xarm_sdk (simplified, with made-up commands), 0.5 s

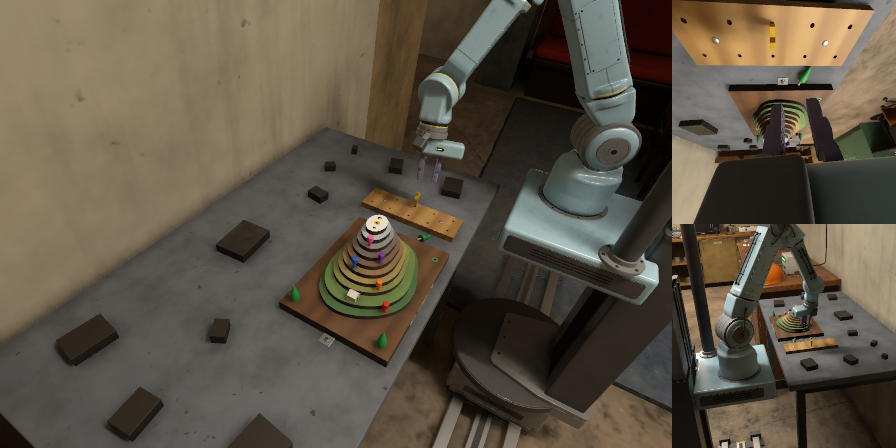R 392 237 933, -8 30 -95, -96 -26 0, 23. Base. Camera 168 1048 1445, 37 -67 -64, -85 -52 5
arm.set_servo_cartesian([392.2, 236.8, 932.9, -180.0, 18.0, -74.7])
arm.set_gripper_position(271)
base.move(0.0, 0.0, 0.0)

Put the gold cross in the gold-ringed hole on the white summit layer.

arm.set_servo_cartesian([402.6, 203.1, 887.1, -180.2, 20.1, -90.9])
